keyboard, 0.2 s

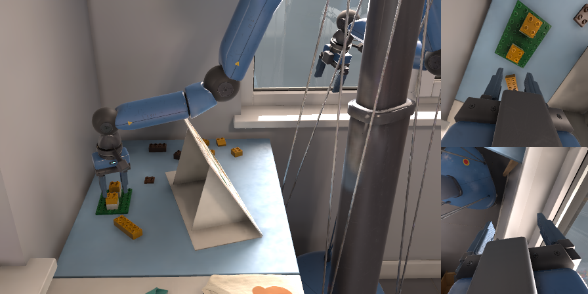R 370 577 1580, -17 97 17, -45 -23 86, 94. L -311 741 1148, -3 100 7, 92 0 39, 48. Base. Camera 1570, 0 47 88, 100 1 0

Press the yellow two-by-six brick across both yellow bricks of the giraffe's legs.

L> d19 f10 s39 k2 q11 l2
